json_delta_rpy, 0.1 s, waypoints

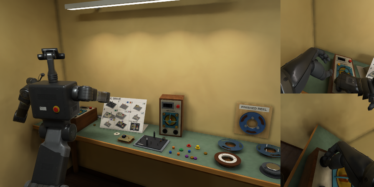R 367 180 146, 1 4 -100, 42 90 4, 0, tips 14 38 125, 22 45 123, 6 47 124, -10 41 61, -21 40 55. L 394 280 342, 24 -67 -71, -94 -34 0, 28, tips 15 -25 124, 24 -69 125, 7 -69 125, -10 -40 66, -21 -39 60. Base. Camera -1314 -908 836, 94 21 -26, 21 -98 -2

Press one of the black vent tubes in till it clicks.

{"right": {"position": {"x": -2.7, "y": -7.6, "z": -29.7}, "rotation": {"roll": -2.6, "pitch": 1.0, "yaw": 0.0}, "thumb": {"thumb_x": 1.3, "thumb_y": 6.2, "thumb_z": -2.0}, "index": {"index_x": 0.7, "index_y": 4.2, "index_z": 1.8}, "middle": {"middle_x": 0.6, "middle_y": 1.1, "middle_z": -0.1}, "ring": {"ring_x": -0.2, "ring_y": -0.7, "ring_z": 0.7}, "little": {"little_x": 0.3, "little_y": 0.0, "little_z": -0.1}}, "left": {"position": {"x": 1.0, "y": 0.1, "z": -0.4}, "rotation": {"roll": 0.1, "pitch": 0.1, "yaw": 0.0}, "grip": 0.29, "thumb": {"thumb_x": 0.1, "thumb_y": 0.2, "thumb_z": 0.0}, "index": {"index_x": 0.0, "index_y": -0.1, "index_z": 0.0}, "middle": {"middle_x": 0.0, "middle_y": -0.1, "middle_z": 0.0}, "ring": {"ring_x": -0.1, "ring_y": -0.2, "ring_z": -0.1}, "little": {"little_x": 0.2, "little_y": 0.1, "little_z": 0.0}}, "base": {"forward": 0.0, "left": 0.4, "turn_left": 0.0}}
